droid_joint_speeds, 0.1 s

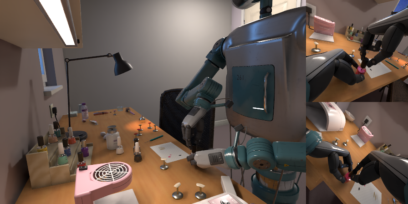R joints 44 19 -74 124 6 -96 64, 379 0 69, 0 1 -100, 96 27 1, 2, tips 14 35 124, 16 59 125, 7 45 63. L joints 0 26 -35 110 42 -21 44, 378 8 22, 0 -88 -47, -100 0 0, 11, tips 15 -28 124, 15 -64 125, 6 -45 62. Torso joints 264. Camera 668 566 339, -25 -95 -17, -96 26 -5

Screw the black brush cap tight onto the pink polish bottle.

[-0.11, -0.23, 0.05, -0.13, -0.25, -0.39, 0.33, 1.00, 0.000, 0.000, 0.000, 0.000, 0.000, 0.000, 0.000, 0.000, 0.000, 0.00, 0.00, 0.00, 0.00, 0.00, 0.00, 0.00, 1.00, 0.000, 0.000, 0.000, 0.000, 0.000, 0.000, 0.000, 0.000, 0.000, 0.000]
